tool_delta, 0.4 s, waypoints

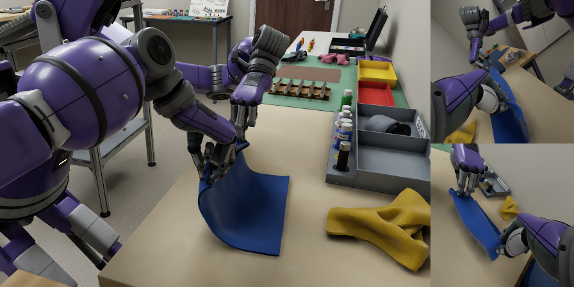R -10 313 516, -6 100 -1, 99 6 13, 0, tips 14 39 125, 26 49 125, 6 52 126, -11 43 56. L 55 328 703, -7 98 -16, 41 17 90, 0, tips 14 -38 125, 24 -51 126, 7 -53 127, -10 -43 55. Base. Camera 455, 0 45 89, 100 0 0

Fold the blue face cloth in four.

R491521509506498506501t505531486i492484493m499484491r500500500 L482505510497499498500t505469485i496515493m498517490r500501501 B500500500
